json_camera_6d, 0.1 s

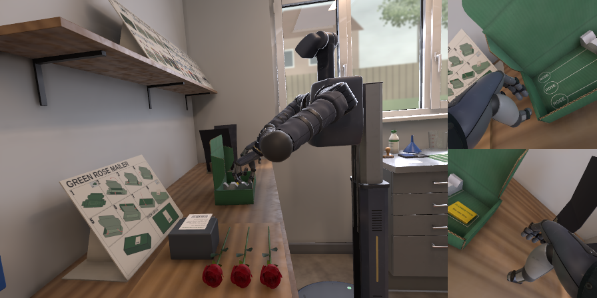R 168 76 1609, 0 99 13, -99 -2 14, 80, tips 15 -1 124, 21 94 125, 4 94 125, -12 94 122, -28 95 107. L 90 136 1138, 1 99 14, 99 1 -14, 23, tips 15 -28 124, 23 -66 125, 6 -66 125, -10 -40 66, -21 -39 59. Base. Camera 393, -8 -99 -13
{"right": {"position": [0.168, 0.076, 1.609], "rotation": [-0.142, 0.133, -0.981, -0.990, -0.020, 0.141], "gripper": 0.080, "thumb": [0.015, -0.001, 0.124], "index": [0.021, 0.094, 0.125], "middle": [0.004, 0.094, 0.125], "ring": [-0.012, 0.094, 0.122], "little": [-0.028, 0.095, 0.107]}, "left": {"position": [0.090, 0.136, 1.138], "rotation": [0.138, -0.143, 0.980, 0.990, 0.011, -0.138], "gripper": 0.023, "thumb": [0.015, -0.028, 0.124], "index": [0.023, -0.066, 0.125], "middle": [0.006, -0.066, 0.125], "ring": [-0.010, -0.040, 0.066], "little": [-0.021, -0.039, 0.059]}, "base": [0.000, 0.000, 0.000]}

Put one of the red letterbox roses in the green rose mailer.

{"right": {"position": [0.169, 0.076, 1.609], "rotation": [-0.142, 0.134, -0.981, -0.990, -0.020, 0.141], "gripper": 0.080, "thumb": [0.015, 0.000, 0.124], "index": [0.021, 0.094, 0.125], "middle": [0.004, 0.094, 0.125], "ring": [-0.012, 0.095, 0.122], "little": [-0.028, 0.095, 0.107]}, "left": {"position": [0.083, 0.143, 1.086], "rotation": [0.140, -0.136, 0.981, 0.990, 0.022, -0.138], "gripper": 0.023, "thumb": [0.015, -0.027, 0.124], "index": [0.024, -0.066, 0.125], "middle": [0.006, -0.066, 0.126], "ring": [-0.010, -0.040, 0.067], "little": [-0.022, -0.039, 0.060]}, "base": [0.000, 0.000, 0.000]}
